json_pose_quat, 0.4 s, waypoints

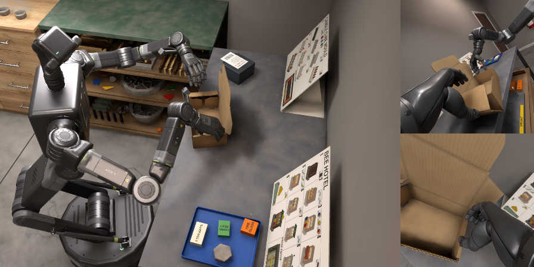R 557 -117 90, 4 24 -97, 99 -15 0, 46, tips 15 16 124, 21 77 125, 4 77 125, -12 77 121, -27 80 109. L 537 146 124, 12 -62 -77, -19 75 -63, 78, tips 15 0 125, 21 -93 125, 4 -93 126, -12 -94 122, -28 -95 107. Base. Camera 369 -1134 1250, 10 66 -75, 99 -17 -2
{"right": {"position": [0.557, -0.117, 0.090], "rotation": [0.080, -0.754, -0.645, -0.094], "gripper": 0.046, "thumb": [0.015, 0.016, 0.124], "index": [0.021, 0.077, 0.125], "middle": [0.004, 0.077, 0.125], "ring": [-0.012, 0.077, 0.121], "little": [-0.027, 0.080, 0.109]}, "left": {"position": [0.537, 0.146, 0.124], "rotation": [0.027, -0.110, 0.936, -0.335], "gripper": 0.078, "thumb": [0.015, 0.000, 0.125], "index": [0.021, -0.093, 0.125], "middle": [0.004, -0.093, 0.126], "ring": [-0.012, -0.094, 0.122], "little": [-0.028, -0.095, 0.107]}, "base": [0.000, 0.000, 0.000]}

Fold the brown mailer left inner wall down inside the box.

{"right": {"position": [0.556, -0.117, 0.086], "rotation": [0.079, -0.754, -0.646, -0.094], "gripper": 0.048, "thumb": [0.014, 0.014, 0.124], "little": [-0.027, 0.079, 0.109]}, "left": {"position": [0.538, 0.145, 0.118], "rotation": [0.012, -0.052, 0.935, -0.350], "gripper": 0.077, "thumb": [0.015, 0.001, 0.125], "little": [-0.029, -0.095, 0.107]}}
